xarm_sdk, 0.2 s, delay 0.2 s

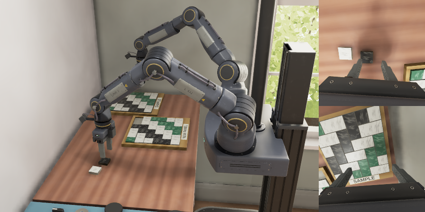R 523 -448 111, 0 0 -100, -17 -99 0, 110. L 581 146 48, 0 0 -100, -20 -98 0, 52. Base. Camera 189 1340 864, 12 -89 -44, -99 -13 -2
right.set_servo_cartesian([523.2, -448.2, 111.4, 179.9, -0.1, -9.8])
right.set_gripper_position(846)
left.set_servo_cartesian([580.6, 146.5, 48.2, 180.0, 0.1, -11.7])
left.set_gripper_position(399)
base.move(0.0, 0.0, 0.0)

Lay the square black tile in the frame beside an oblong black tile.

left.set_servo_cartesian([586.1, 163.5, 41.6, 180.2, -0.1, -7.8])
